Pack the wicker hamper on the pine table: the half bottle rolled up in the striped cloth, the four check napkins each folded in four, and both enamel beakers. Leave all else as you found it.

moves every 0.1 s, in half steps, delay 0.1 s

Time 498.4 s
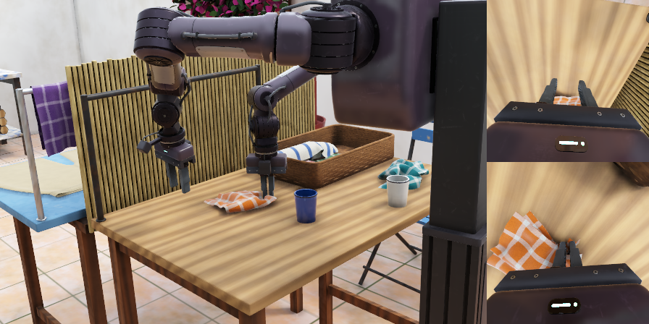C517 R509641624501600500598499482007e571536643 L452617586504599516432491573042e462514509

hold
hold
hold
hold
hold
R506508499
hold
hold
R506506499
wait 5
R506508499
hold
hold
R506506499
hold
hold
hold
hold
R506508499
hold
hold
R506506499
hold
hold
hold
hold
R506508499
hold
hold
R506506499
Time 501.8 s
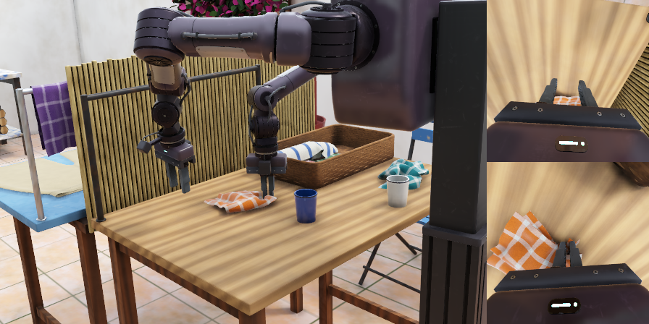C517 R510641624501600500598499482007e571536643 L452617586504599516432491573042e462514509

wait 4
R506508499
hold
R506506499
hold
hold
hold
R502498500500500500500
hold
R502500500500500500495
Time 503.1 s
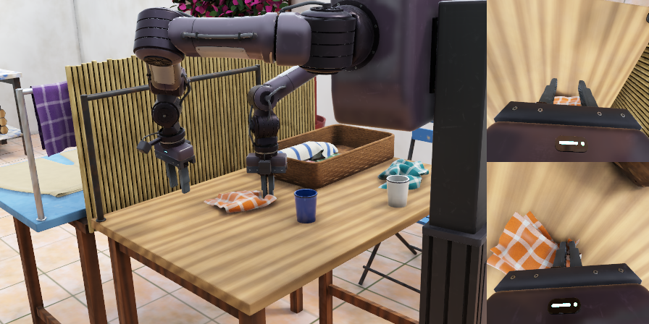C517 R509641624501600500598499482006e571535643 L452617586504599516432491573042e462514509

hold
hold
R502500500500500500510
R502500500500500500507
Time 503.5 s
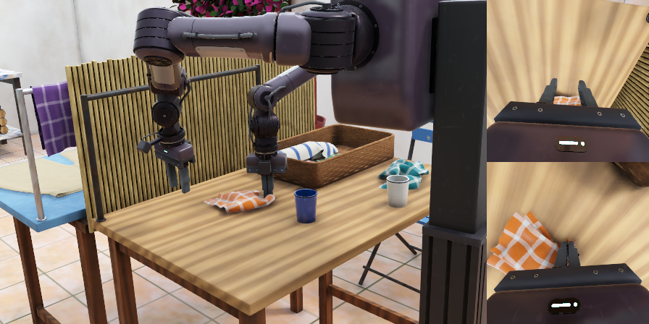C517 R510641624501600500598499482002e571535643 L452617586504599516432491573042e462514508

hold
hold
hold
hold
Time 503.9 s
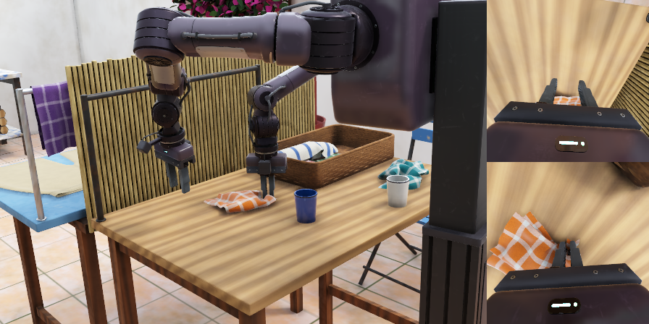C517 R510641624501600500598499482009e571535643 L452617586504599516432491573042e462514508

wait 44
R501500498500500500495
hold
hold
R502500500
hold
hold
hold
hold
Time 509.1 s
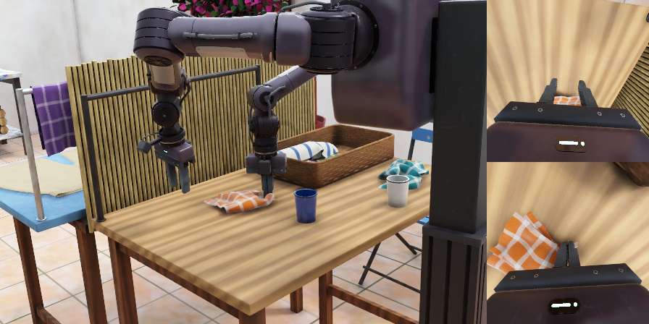C517 R510641624501600500598499482002e571536643 L452617586504599516432491573042e462514508

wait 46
R504496499
R506492500502500500500
R506482500
R506470499
R504464499
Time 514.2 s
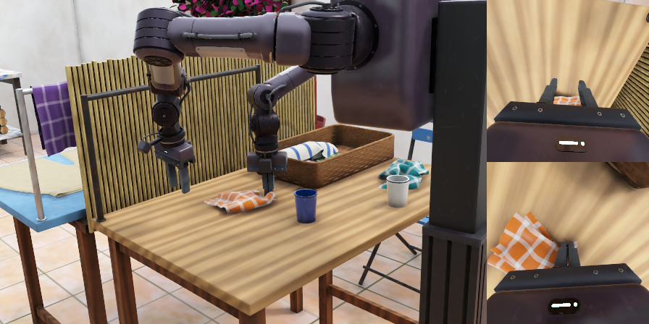C517 R510639625501600500598499482002e572535644 L452617586504599516432491573042e462514508

R504464499
R504464499
R504462499
R504462501
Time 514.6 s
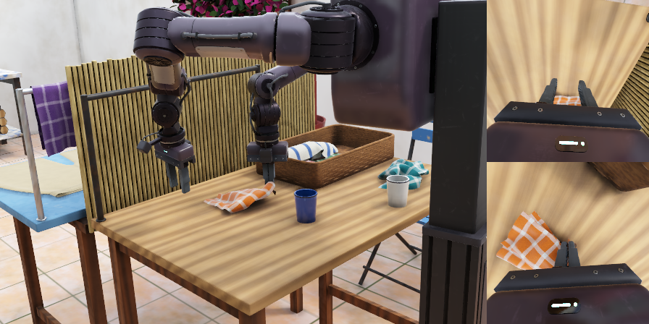C517 R511632624501600500598499482002e573531646 L452617586504599516432491573042e462514508

R504464499
R504464499
R504464499
R504464501e499470502
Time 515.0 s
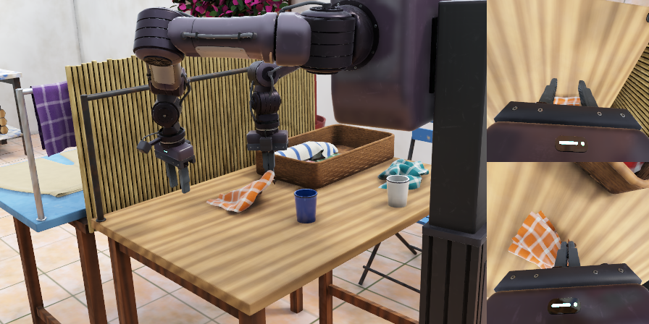C517 R511624625501600500598499482002e575527647 L452617586504599516432491573042e462514508

R504466499e492460500
R504474499
R504482499
R504490499
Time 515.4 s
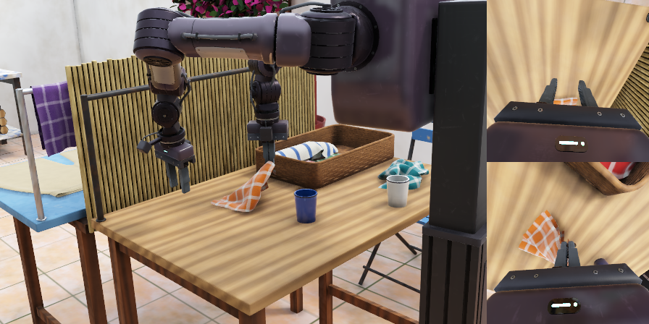C517 R512617625501600500598499482002e575521648 L452617586504599516432491573042e462514508

hold
hold
hold
hold
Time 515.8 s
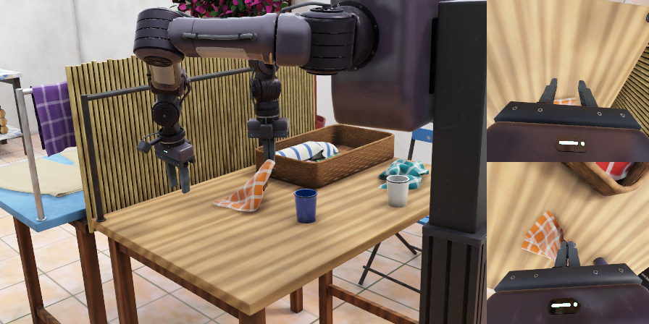C517 R512616625501600500598499482002e576520648 L452617586504599516432491573042e462514508

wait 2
R500488500500500502500
R498478499503502503500e496476499
R494464500505504505500e493460496
R491452498506506507500e497456497
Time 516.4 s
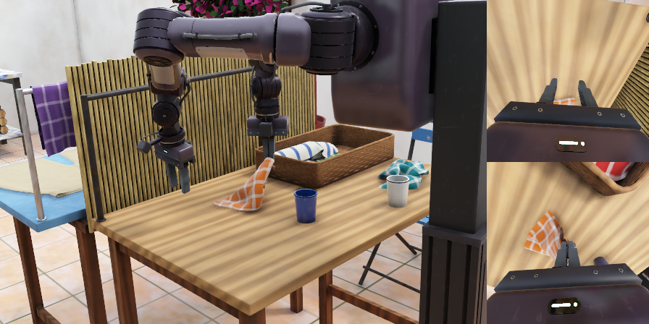C517 R511613625500600501598500481002e576518648 L452617586504599516432491573042e462514508

R491448498506506507500e499456496
R492448500506506507500e498448492
R491448498506506507500e498452490
R492448500506506507500e502462493
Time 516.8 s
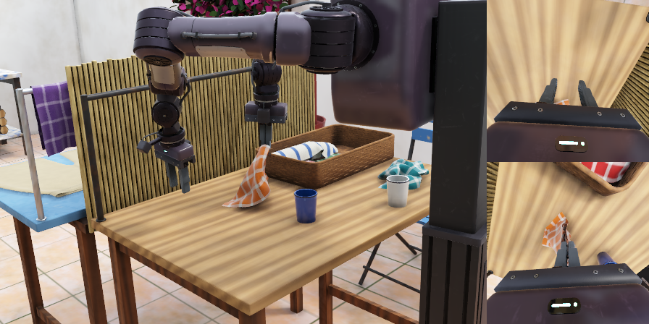C517 R509603625495600506597506477002e576507647 L452617586504599516432491573042e462514508

R492448500506508509500e503472495
R494448500506508509500e502466491
R492446500506506507500e501458487
R491446498506508507500e501462487
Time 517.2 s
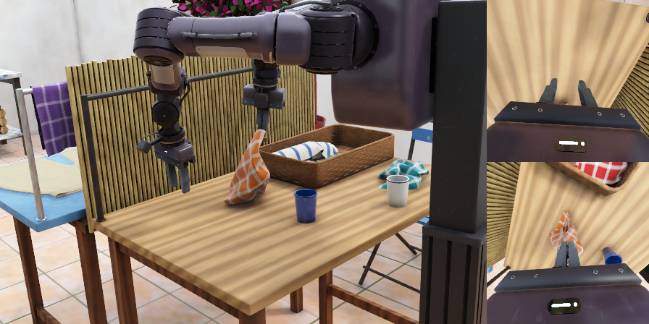C517 R507591625489599511595514472002e578498646 L452617586504599516432491573042e462514508

R490448501506510509500e503462487
R490448501507510511500e504458484
R490448501507510511500e505466486
R490448501507510511500e505474488
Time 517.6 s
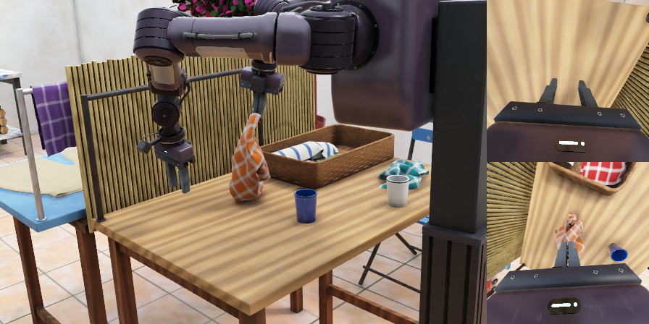C517 R504579625484597517592521466002e579489643 L452617586504599516432491573042e462514508

R490446501507512513500e507468486
R488446503505512513500e508462482
R488446503505512513500e506468482
R490448501507512513500e502476485
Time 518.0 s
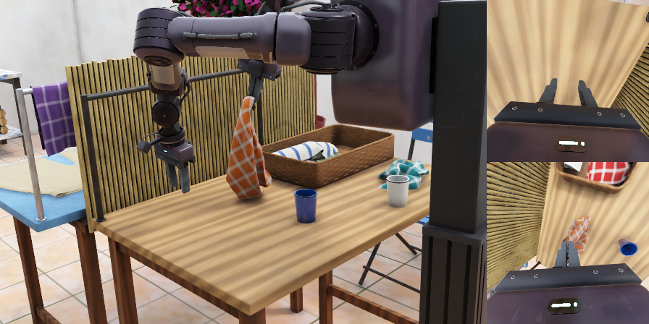C517 R501568626477594523586531460002e581481639 L452617586504599516432491573042e462514508

R490448501507512513500e503470481
R488446503507512513500e504464474
R488446503505514513500e505470478
R490450502505512513500e502478483
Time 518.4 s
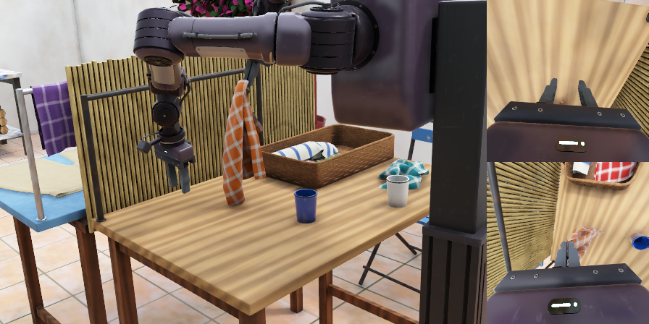C517 R498556627470590531578542454002e583473635 L452617586504599516432491573042e462514508

R494460501504510509500e500482484
R496474501503506505500e498484486
R498486500503502503500e498492492
R502494500
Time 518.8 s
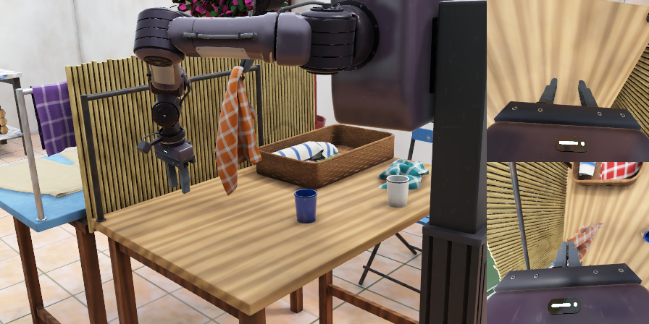C517 R496547627466587536572549450002e585469631 L452617586504599516432491573042e462514509

hold
hold
hold
hold
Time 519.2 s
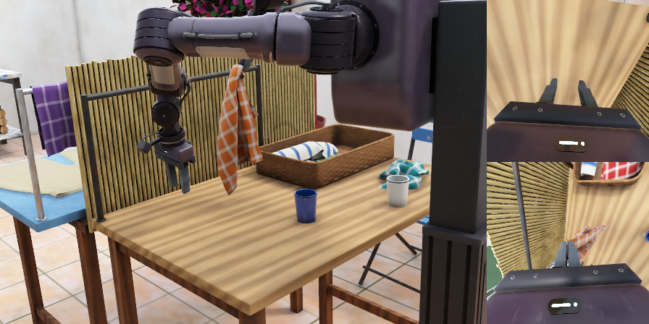C517 R496547627466586537571549450002e585468631 L452617586504599516432491573042e462514509

hold
R504500499
hold
hold
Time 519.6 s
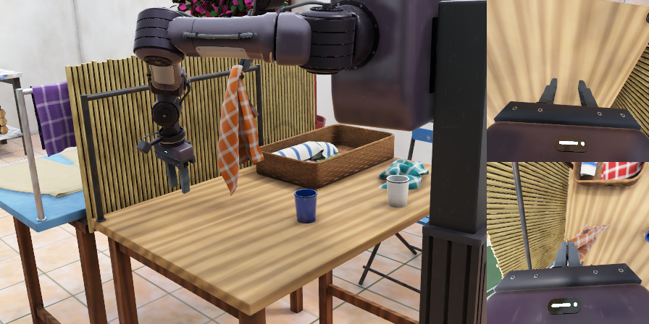C517 R496547627466586537571549450002e585468631 L452617586504599516432491573042e462514509

hold
hold
hold
hold
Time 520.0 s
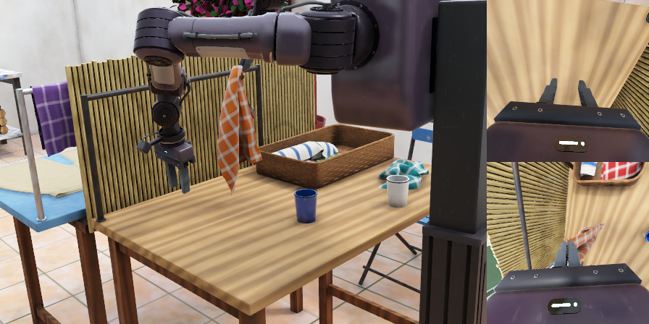C517 R496547627466587537571549450002e585468631 L452617586504599516432491573042e462514509

hold
hold
hold
hold
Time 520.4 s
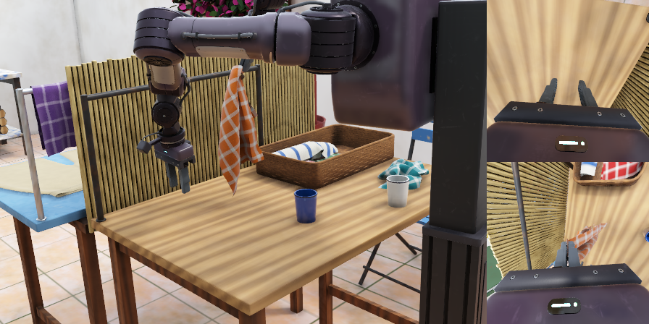C517 R496547627466587537571549450002e585468631 L452617586504599516432491573042e462514509

hold
hold
hold
hold
L507494502503502495500
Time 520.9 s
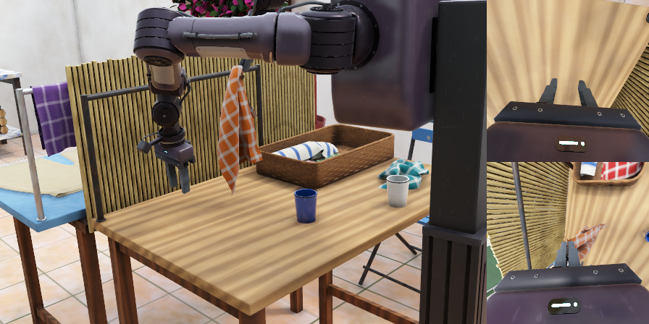C517 R496547627466587537571549450002e585468631 L452617586504599516432491573042e462514509

L510492506510502491500
L515488509517502485500
L519484511520504480503
L520482515522504480500
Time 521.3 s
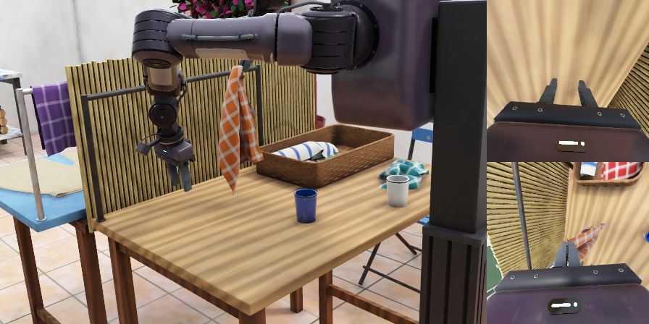C517 R496547627466587537571549450002e585468631 L454616587511597523433490573042e461515505

L520484515524504479500
L520482515526506479500
L520480515526506479500
L522480515523504478500
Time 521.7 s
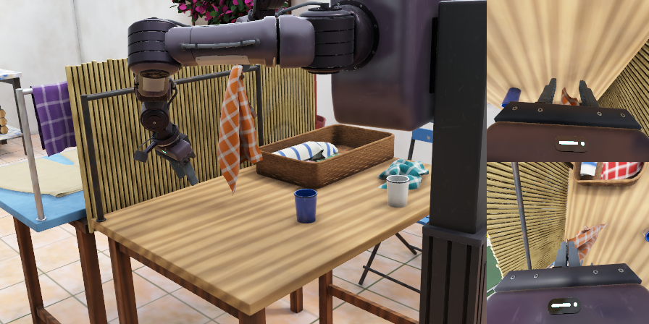C517 R496547627466587537571549450002e585468631 L458612591527588539434488574045e460519497

L522480515523504478500
L520480513524504479500
L520478513524506479503
L522478515524506479500
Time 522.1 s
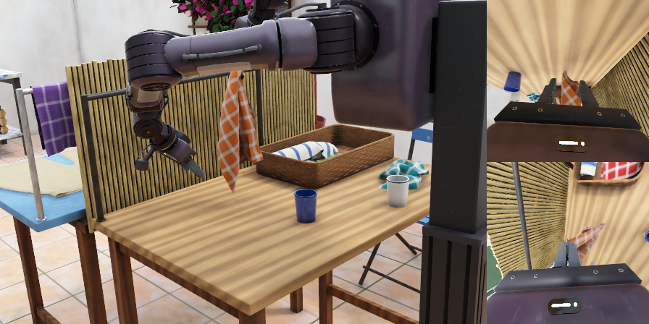C517 R496547627466587537571549450002e585468631 L462608594542574552434486574045e460524492

L522478515525504477500
L520478513525504477500
L519478511524504479504
L519478511524504479500
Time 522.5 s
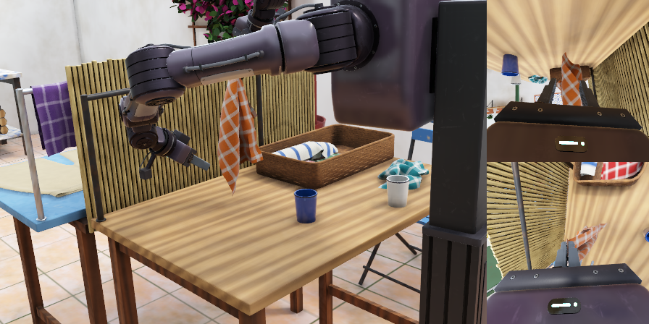C517 R496547627466587537571549450002e585468631 L466603597556555562434483574048e461530489

L519478511524506479500
L520478513524506479500
L519478511522504480500
L515482509516502483500
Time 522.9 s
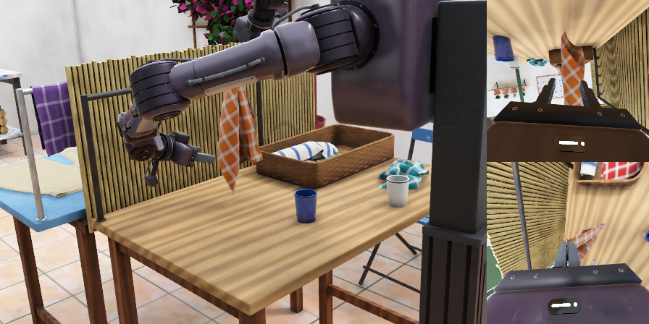C517 R496547627466586537571549450002e585468631 L470598600566533568435480573049e462537489

L512488505512502489500
L509494502507502494500
hold
L502498500
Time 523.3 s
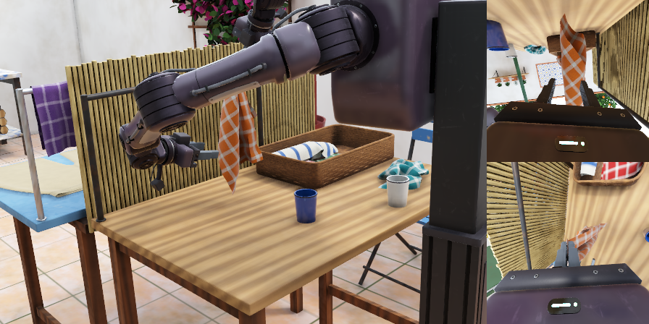C517 R496547627466587537571549450002e585468631 L472596602569521569434479572049e463541490

hold
R502498500500502500500
R504498499499506502500 L503498497500498500500
R504498499497508505500 L507498496498496500500
R504498499493514506500 L509496496496492499500
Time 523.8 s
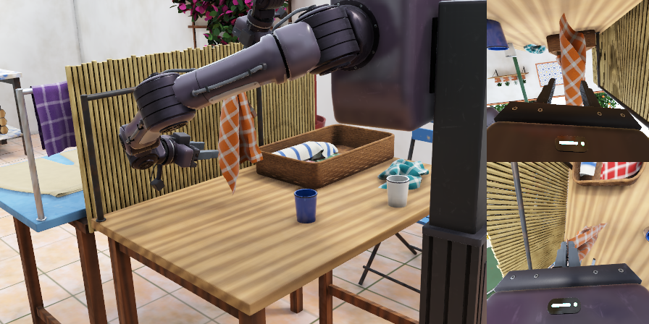C517 R496547627466586537570549448002e585468631 L472596602569520570434479572049e463542490

R504498499492520508500 L511494495494492500500
R502498500492522508500e496494493 L511496495494490501500e499492482
R502498500492522508500e498486486 L513498495494490500500
R502496500492522510500 L513496493494490500500
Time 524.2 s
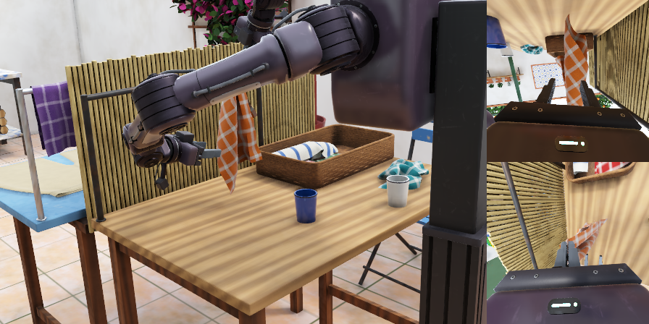C517 R496547627467587537559550437002e584468631 L473595601564523573429482568049e464541485

R504498499490522509500 L513496495494490500500
R504498501490522509500 L512496497494490500500
R504498501492522508500 L511498495494492500500
R504498499492522508500e496502499 L513496495494492500500
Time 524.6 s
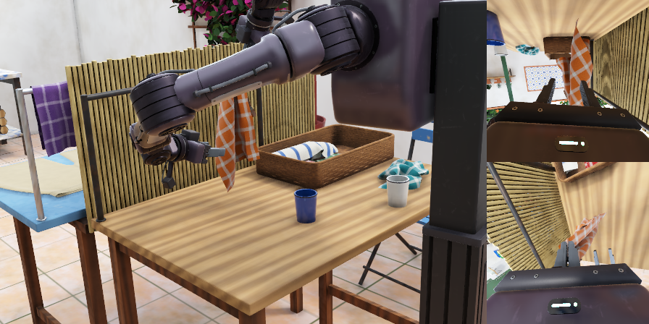C517 R496547627467587537544548424002e585468631 L475595599559527577424486563049e464540479

R504498499490522509500 L513496493494490500500
R504498499492522510500 L513496493494490500500
R502498500492522510500 L511496495494490500500
R502498500490522509500e497494495 L513496495494490500500
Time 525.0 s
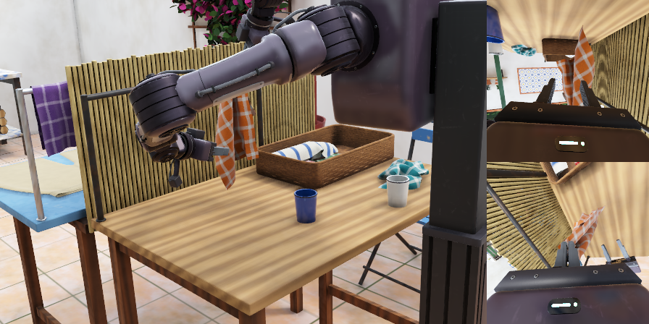C517 R496546627467587537526546415002e585468631 L478595598553530579419490558049e465540474

R502498501490522509500e501486487 L513498495492490500500
R504496501492522508500 L513496495494492501500
R504496499492522508500 L511496493494492501500
R504498499492522508500 L511496495494490500500
